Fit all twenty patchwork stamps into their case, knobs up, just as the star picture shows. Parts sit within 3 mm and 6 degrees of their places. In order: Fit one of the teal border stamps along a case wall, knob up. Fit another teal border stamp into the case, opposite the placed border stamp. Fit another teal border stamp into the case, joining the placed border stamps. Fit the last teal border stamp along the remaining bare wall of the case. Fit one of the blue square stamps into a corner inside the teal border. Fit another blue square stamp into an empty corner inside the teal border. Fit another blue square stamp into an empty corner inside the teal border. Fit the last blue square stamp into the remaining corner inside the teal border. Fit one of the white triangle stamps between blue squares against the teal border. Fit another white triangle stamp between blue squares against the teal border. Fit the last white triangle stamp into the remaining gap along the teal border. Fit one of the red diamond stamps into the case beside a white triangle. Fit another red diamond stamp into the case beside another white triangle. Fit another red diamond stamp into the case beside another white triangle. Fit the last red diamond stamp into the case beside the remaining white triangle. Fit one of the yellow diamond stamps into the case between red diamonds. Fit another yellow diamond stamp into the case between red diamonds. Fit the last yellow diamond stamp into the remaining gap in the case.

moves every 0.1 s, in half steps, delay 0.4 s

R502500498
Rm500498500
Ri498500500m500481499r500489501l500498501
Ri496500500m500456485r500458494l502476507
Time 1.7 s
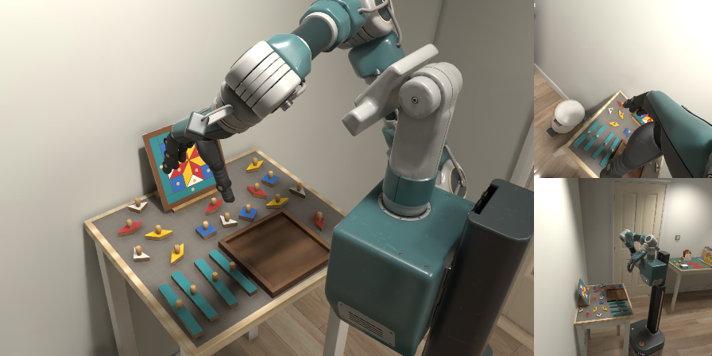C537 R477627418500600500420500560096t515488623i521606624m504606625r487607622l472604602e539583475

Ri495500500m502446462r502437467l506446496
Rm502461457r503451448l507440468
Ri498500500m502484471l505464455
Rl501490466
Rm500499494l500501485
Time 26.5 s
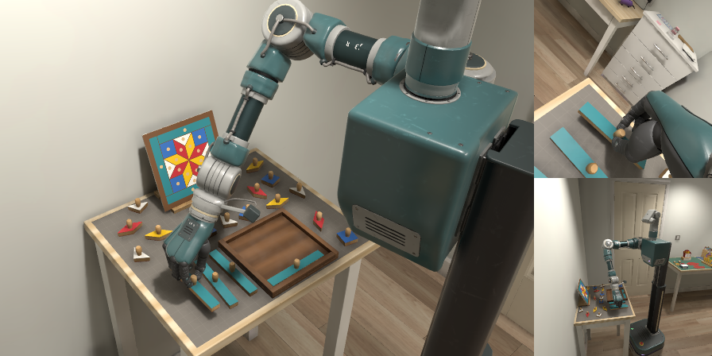C537 R468714449500600500439500421003t515532624i516556626m507544569r490540561l479539555e515603508

R528496540502540500500r500501499
R528500538500540500500
R530500540500538502500
R530500540502538502500
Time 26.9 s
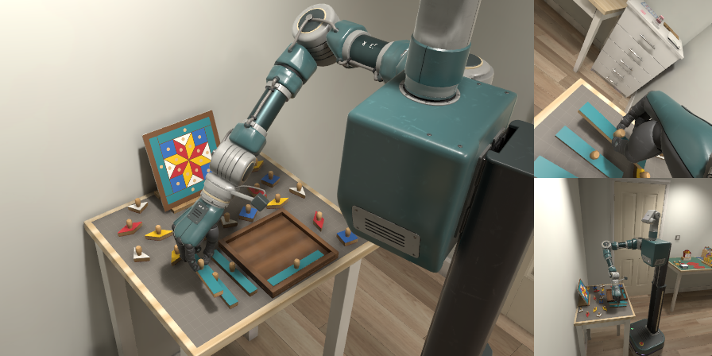C537 R472708454500600499425500433003t515532624i516556626m507544565r490541558l479541552e533614524

R530500540502538500500
R530502538500538500500
R530502538500538500500
R532500538500540500500e549512505
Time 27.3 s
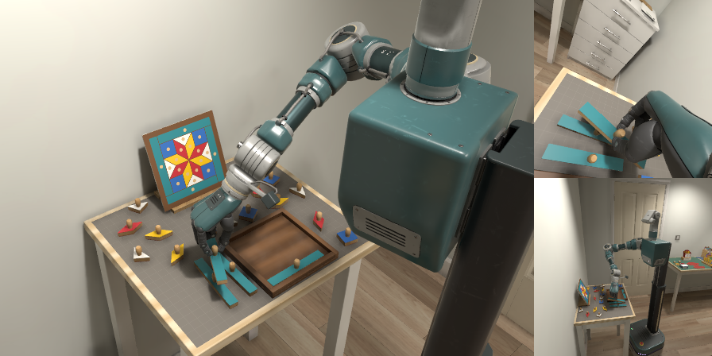C537 R478707462500600500411500455003t515532624i516556626m507544565r490542558l479541552e551625530

R530498540502540500500
R530500538502538500500
R530500538500538500500
R530500538500538500500
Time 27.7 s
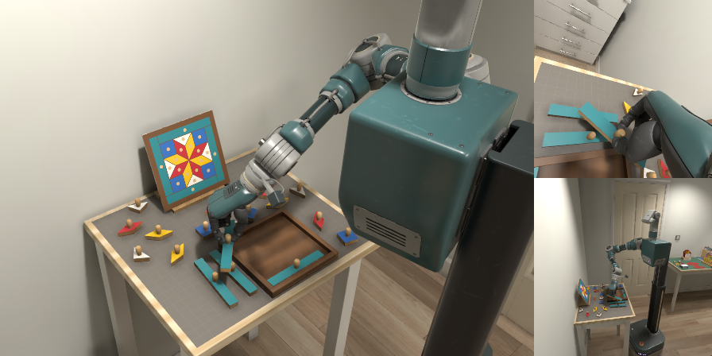C537 R484708472500600500402500482003t515532624i516556626m507544565r490542558l479541552e564631532

R530500540502538500500
R530500540502538500500
R530500538500538500500e527496502
R530502538500538500500e524498501
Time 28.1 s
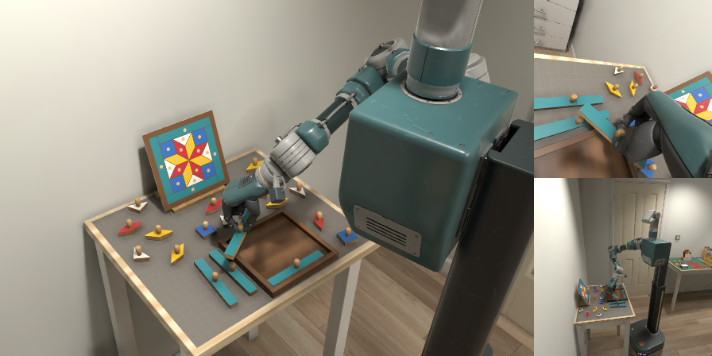C537 R491708481500600500401500512003t515532624i516556626m507544565r490542558l479541552e573633533

R527502536502536500500e524502499
R524508529502530498500e518504497
R517512520500522498500
R507510509
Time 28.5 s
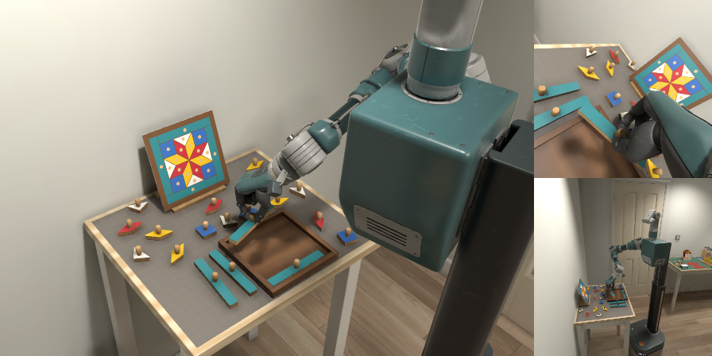C537 R497708490500600500408500540003t515532624i516556626m507544565r490542558l479541552e580634533

R502504502
R500500498502500500500
hold
hold
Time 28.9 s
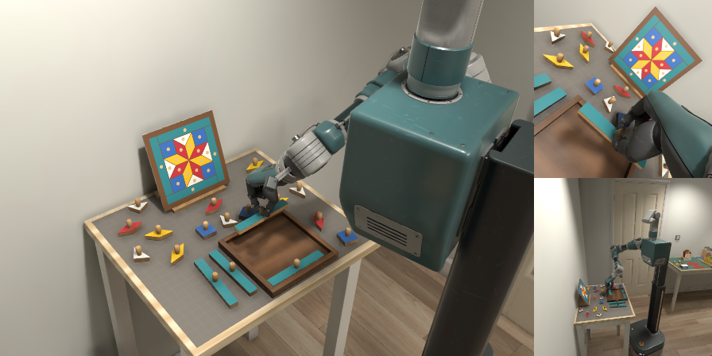C537 R503709498500600500421500561003t515532624i516556626m507544565r490542558l479541552e584635532

hold
hold
hold
R500498498
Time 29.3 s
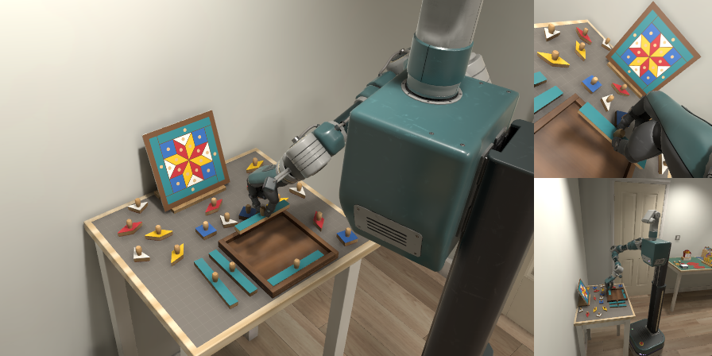C537 R503710499501600501422500563003t515532624i516556626m507544565r490542558l479541552e584636532

hold
R500498498
R499498496
hold
R500500498
R498512498498502502500
R496524501496502503500
R496528499
R500526498
R501524496
R502520498
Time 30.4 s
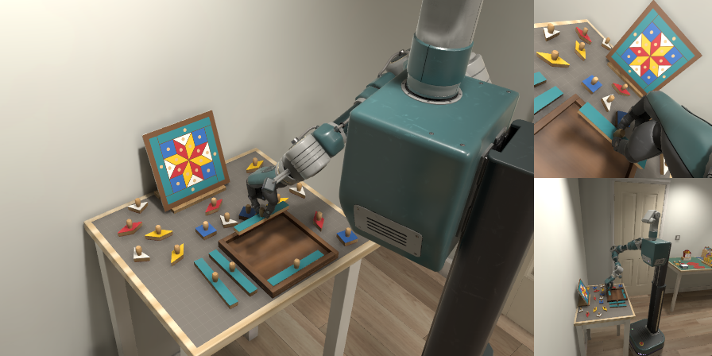C537 R502712499500600500423500564003t515532624i516556626m507544565r490542558l479541552e584636532

R500516502
R501514506
hold
R502502500
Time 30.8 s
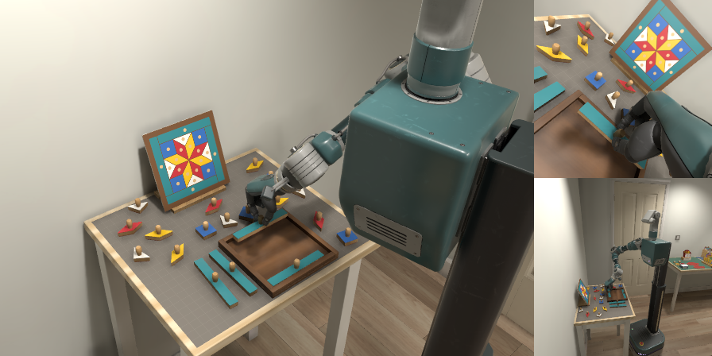C537 R502717499500600499423500564003t515532624i516556626m507544565r490542558l479541552e584639531

hold
hold
hold
R502498500
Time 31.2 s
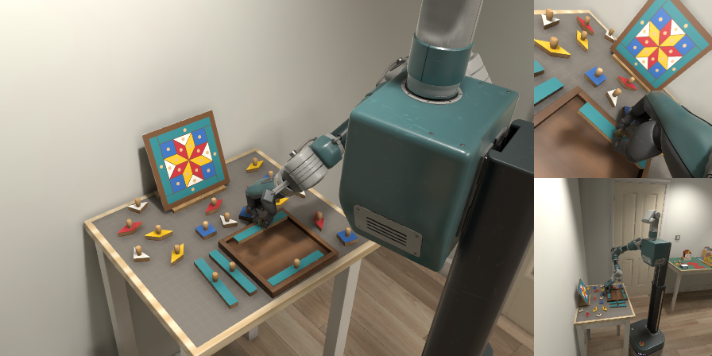C537 R502720500500600499423500564003t515532624i516556626m507544565r490542558l479541552e584640530

R502500500
hold
hold
hold
R500500498t501504499i500497499
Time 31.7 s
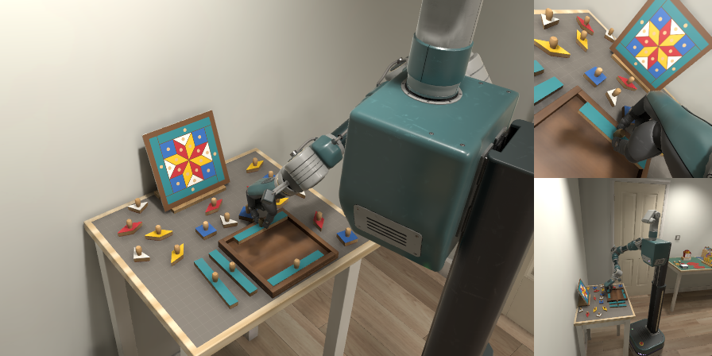C537 R503720500500600499423500564003t515532624i516556626m507544565r490542558l479541552e584640530

R500502498t500501500i500499500
Rt500499500i500501500
Rt500498500i500501500
Rt500498500i500502500
R501498496t500497500i500503500
R501488496t500493500i499510500m500499503r500499502l500499502e499488506
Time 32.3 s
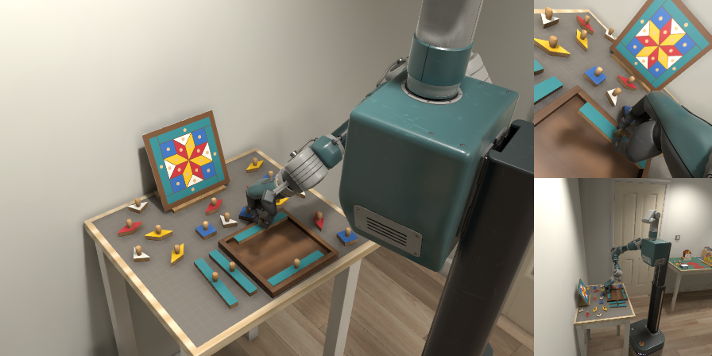C537 R502721500500600499423500564004t515531624i516557626m507544565r490542558l479541552e584640530

R500478498t500495500m500498504r500497503l500499504
R500468498t500498500m500498504r500499506l500499503
R499464496m500499504r500500505
R493468481m500500502l500500502
R484478462500498500500m500500502r500500502
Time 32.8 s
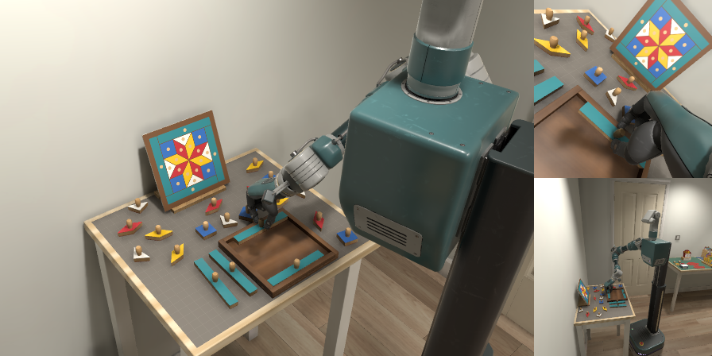C537 R503720500500600499423500564009t515528624i516560626m507544565r490542558l479541552e584639531

R473488439i500500499m500500502r500500502
R467496424502496498500l500500502e435532485
R464500416m499501502e426536478
R464500416500496500500e427536472
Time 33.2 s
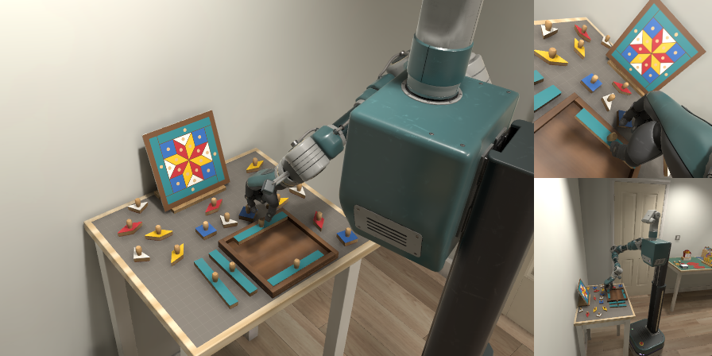C537 R502714500499600499423500564015t515525624i515568626m507542571r490540564l478540556e584637532

R466506416500496500500e430540466
R468512420m500501501l501499501e431540459
R472514433502498500500
R481514452
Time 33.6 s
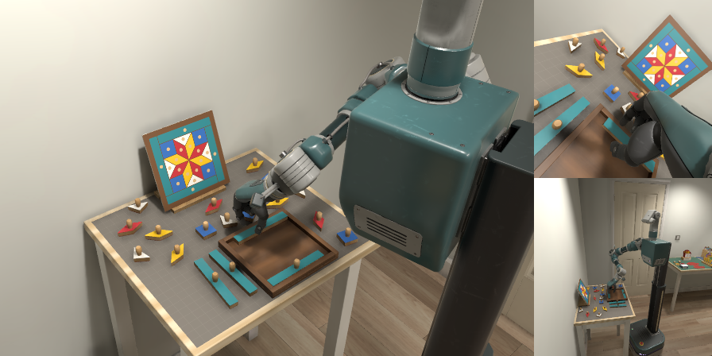C537 R495711485500600500422500562015t515525624i515568625m507542573r490540566l478540559e570644528

R492508475
R499502492
R500500498
hold
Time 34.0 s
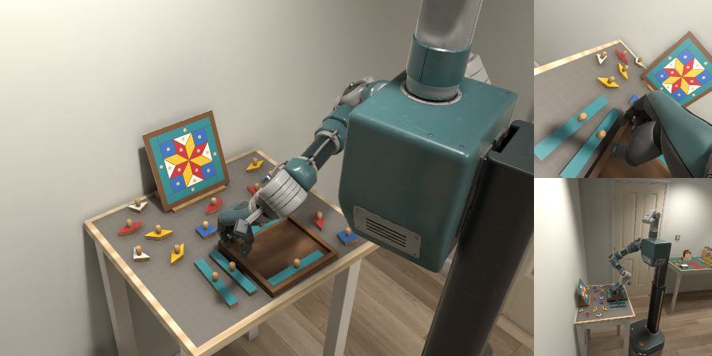C537 R489713470500600500420500560016t515525624i515569625m506543574r490540566l479539559e556652520

hold
hold
R502516498t500505500i500496500
R502534498
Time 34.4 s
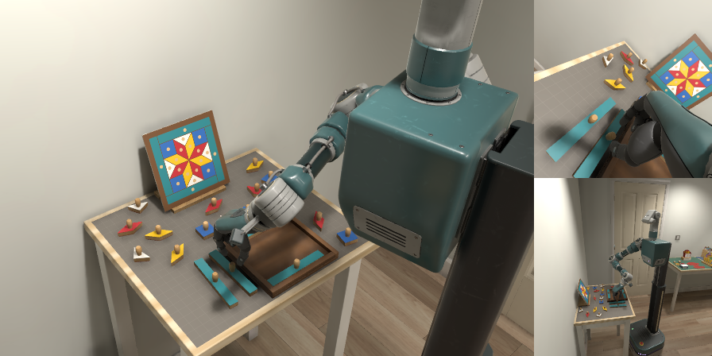C537 R487715465500600500420500560016t515525624i515569625m506543574r490540566l479539560e554654518

R501536496t500505500i500496500
R499526496t500504500i500496500
R500514498t500504500i500496500
Rt500504500i500496500
Rt500504500i500496500
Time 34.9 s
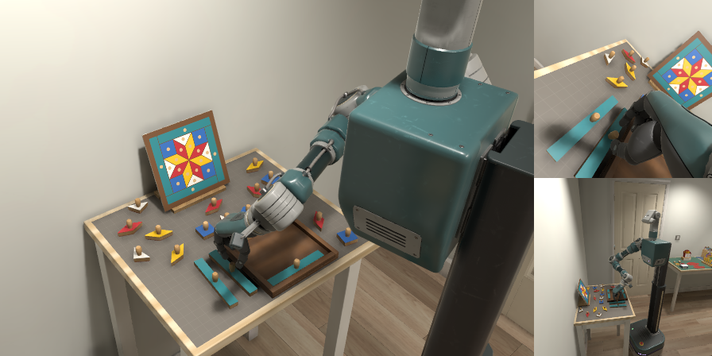C537 R487718465500600500420500560011t515528624i515566625m506543574r490540566l479539560e555655517

Rt500505500i500496500
R500498498t500501500i500499500
R500494498t500505498i501495498m500500499r500500499l500501499e497492505
R500484498t500507497i501493497m500500497r500500497l500500497e495488507
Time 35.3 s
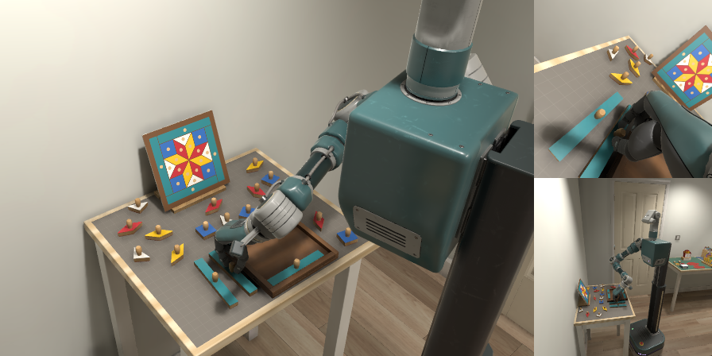C537 R487722465500600500420500560004t515533624i516562625m506543574r490540566l479539560e555657516

R499472496e497488508
R502460498t501508498i501493498m500500497r500500497l501500497e497486510
R504454499m500500497r500500497e500482514
R518456512500502500500m500500497l501501498e515480520
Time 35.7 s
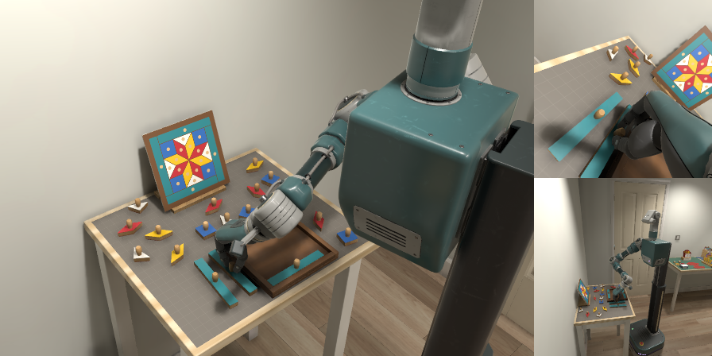C537 R487722465500600500420500560003t515534625i515560626m506543574r490540566l479539560e555656516

R534464527500506500500m500500497r500500497l500500498e534478527
R541482534500508500500e544482528
R539498531502506500500m500500497r499501498l500501498e543488520
R525504519e530492512
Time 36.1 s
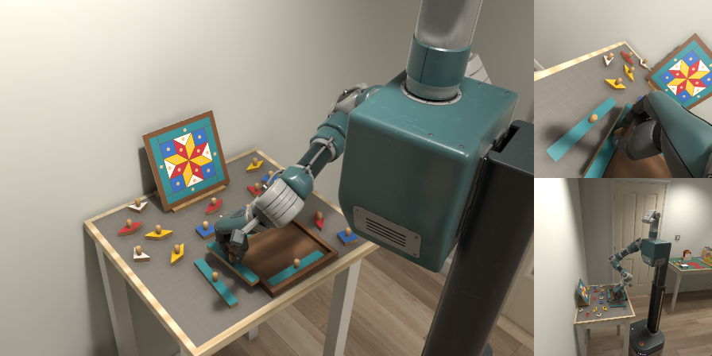C537 R487714466500600500420500560001t515535624i516559625m506544570r491540562l479539556e554653518

Re513496504
R500502498500500500500m500501498r500501499l500501499
hold
hold
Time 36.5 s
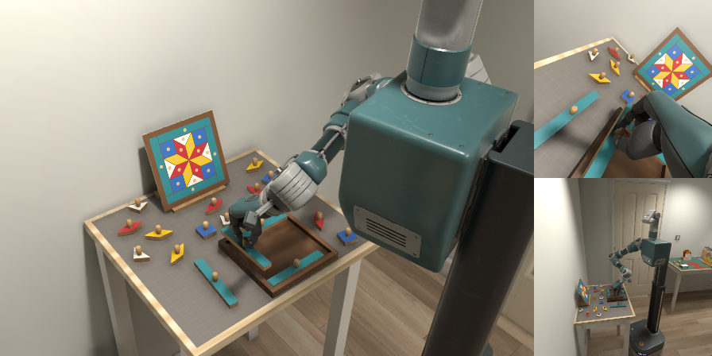C537 R495710473500600500423500564001t515535624i516559625m506544567r490540559l479540553e562650523

hold
R504516497507504505500
R505534495514504510500
R505534495
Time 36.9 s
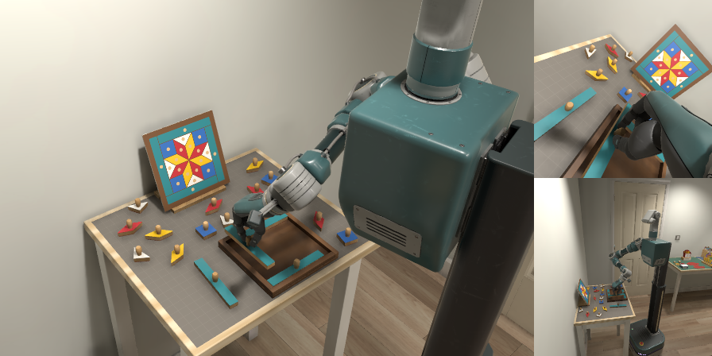C537 R496710473500600501423500564002t515535624i516559625m506545565r490541558l479541552e564649524

R501524496505502503500
R499514494
R499508492500500500500e492500499
R499508496495500497500
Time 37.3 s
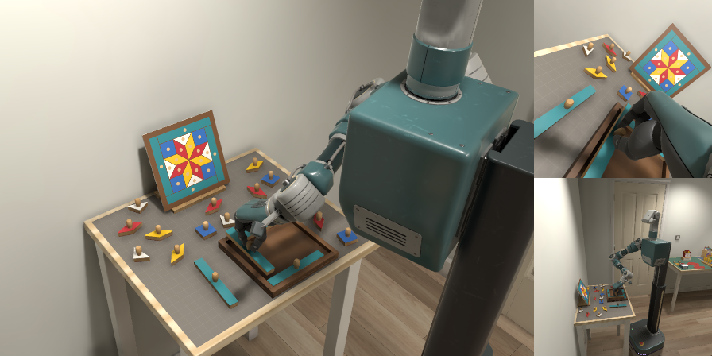C537 R497714474496600505424494565002t515535624i516559625m506545564r490542558l478541552e564652522

R498512498491500493500
R498510500491500493500
R498506500495500495500
R498502500497500496500
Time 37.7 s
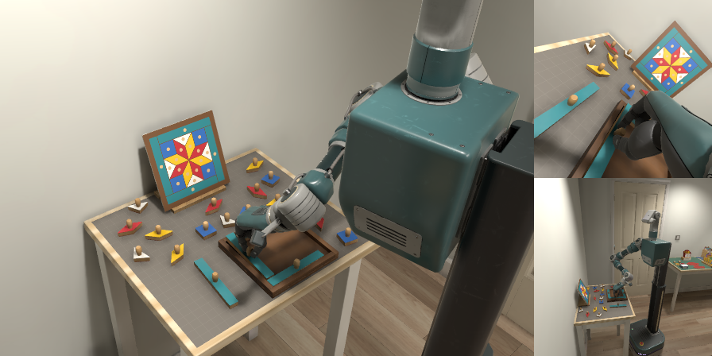C537 R497718473495600507425492565002t515535624i516559625m506545564r490542558l478541552e564654520

R498500498
hold
hold
Rt501504499i501497499
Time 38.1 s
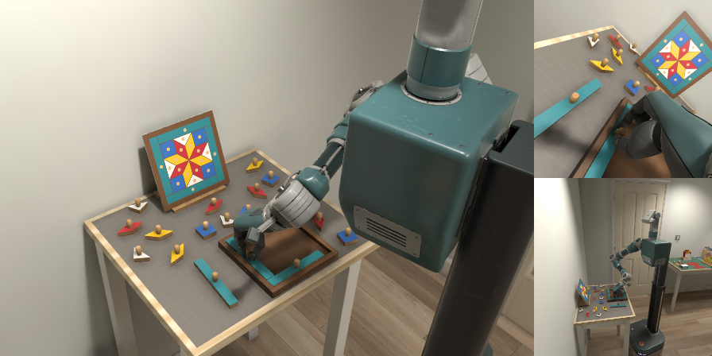C537 R496720473500600501425499566002t515535624i516559625m506545564r490542558l478541552e564653521

R500502498t500499500i500499500
Ri500501500
Rt500499500i499502500
R501500496t500498500i499503500
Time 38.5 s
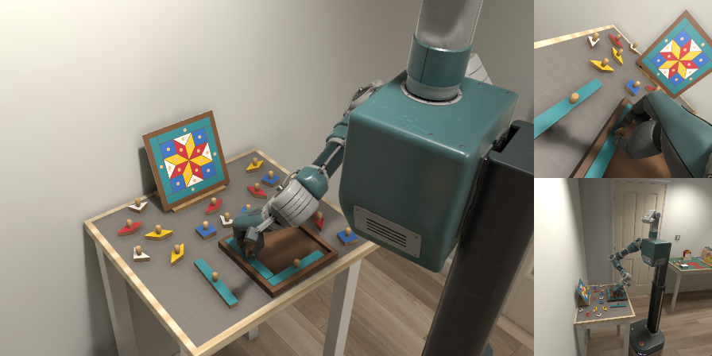C537 R496720473500600501425500566002t515535624i516559625m506545564r490542558l478541552e564653521

R501498496t500497500
R502490498t500492500i500507500m500500502r500500502l500499502
R500480498i500505500m500497504l500500503
R500470498i500504500m500498505r500497504l500499503
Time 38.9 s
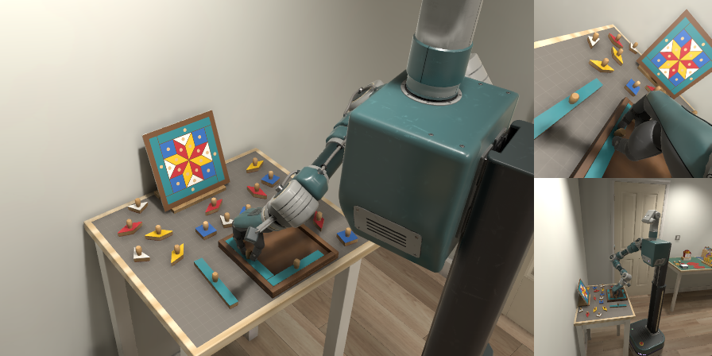C537 R496720473500600501425500566005t515533625i515561625m506545564r490542558l478541552e564653521

R499466496500498500500m500500503r500497504l500500503
R490470487500494500500m500500502l500499502
R476478477500488500500m500500502r500500502l500500502e474488502
R460488463500478500500m500500502l500500502e461490496
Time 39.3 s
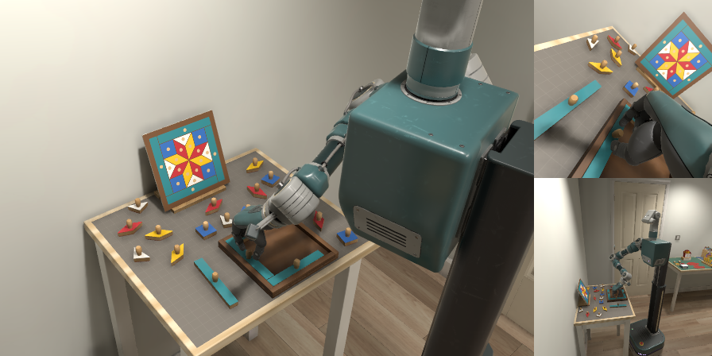C537 R496717473500600501425500566014t515526625i515567625m506543567r490541560l478541554e564653522

R449498455500472500500m500500502r500501501e454496488
R446506449500470500500m500500502r500501501e453500485
R446510451500470500500m500500502r500501502l501499501e455500482
R458512462498476500500m500500502l501499501e465500485
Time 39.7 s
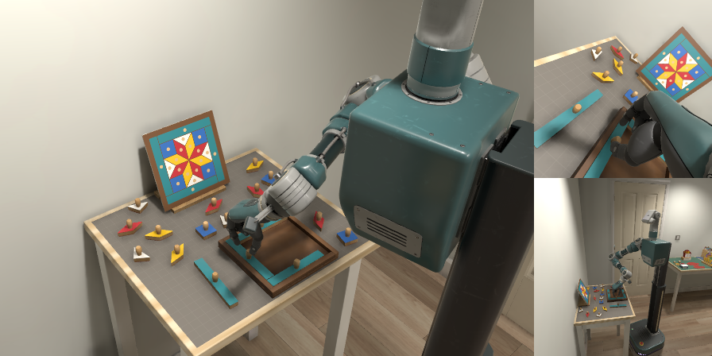C537 R493712470500600501420500560016t515525625i515568625m506543570r490539564l478540557e561651522

R472512472498484500500m500501502e478500489
R486508484e489500494
R495504495500498502500
hold
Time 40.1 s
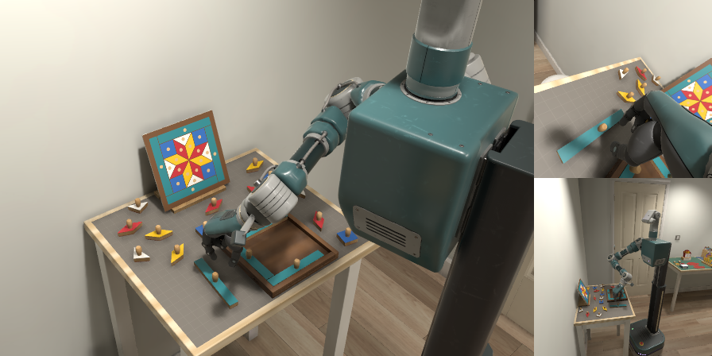C537 R482713461501600501410500544016t515525625i515568625m507543572r490540565l478540559e550650519

R502500498
hold
hold
R499516496t501504500i500498500
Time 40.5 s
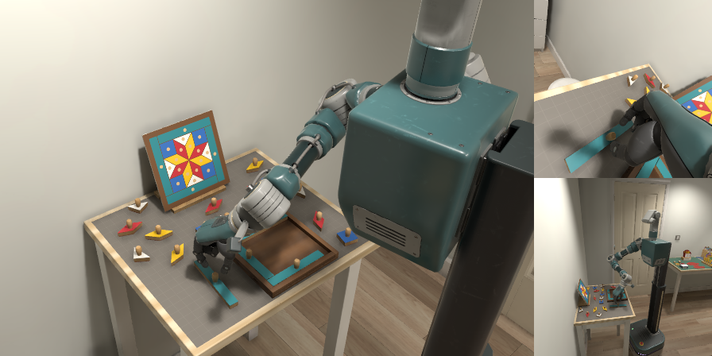C537 R478715458500600500407500537016t515525625i515568625m507544574r490540566l479539559e547651517

R501532496t501506500i500495500
R502536498t500506500
R502528498t500505500i500495500
Rt499505500i500495500
R502504498t500505500i500495500
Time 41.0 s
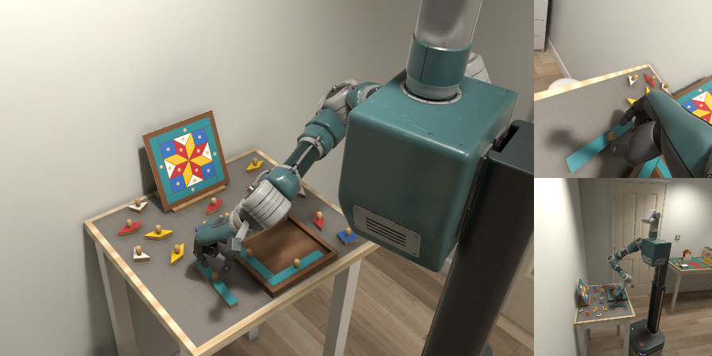C537 R478716458500600500407500537015t515526625i515568625m507544574r490540566l479539559e548651516

Rt500505500i501495500
Rt500502499i500498499
R500498498t501506498i501494498m500500498r500500499l500500499
R500494498t501508497i501492497m500500497r500500497l500500497
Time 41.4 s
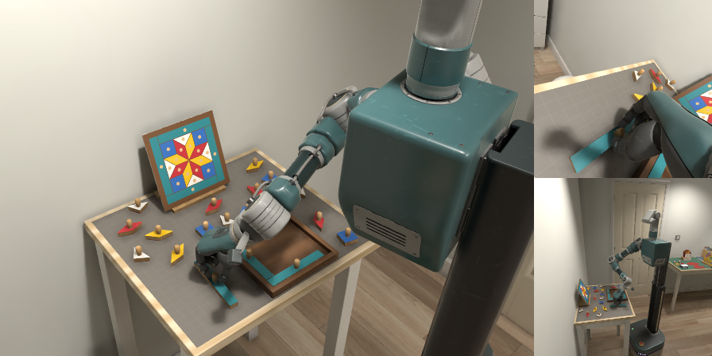C537 R479722457500600500407500537005t515533625i515562626m507544574r490540566l479539559e549654515

R500482498m500500497
R500472498m500500497r500500497l501500497e491484509
R499462496m500500497r500500497
R502454498i501493498m500500497r500500497l500501498
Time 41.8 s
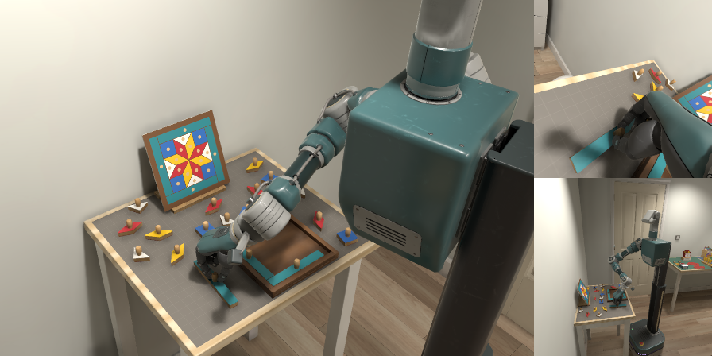C537 R479722458500600500407500537002t515535625i516560625m507544574r490540566l479539559e549654515

R517454508m500500497r500500497l500500498
R533460521
R556472536m500500497r500501498l500501498e554472539
R571484546500498500500e575468544
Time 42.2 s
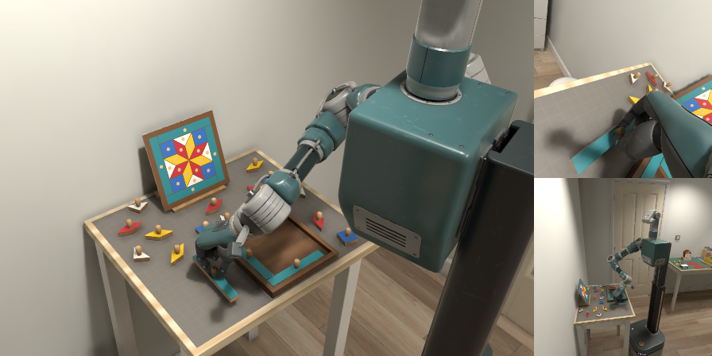C537 R479718458500600500407500537001t515535624i516559625m507544570r490540562l479539556e547652516

R578492551e589466544
R580496553502498500500m500500499r499501499e596466537
R580500551e602462532
R578500551500498500500
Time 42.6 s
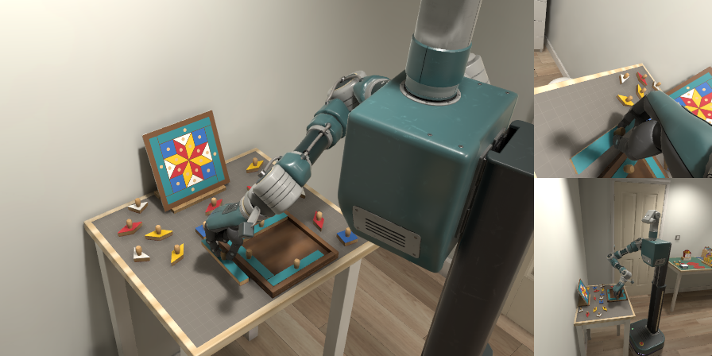C537 R485708462500600500407500537001t515535624i516559625m507544567r490540559l479540553e554647522

R578500551
R578500551500498500500
R578502551
R576506550
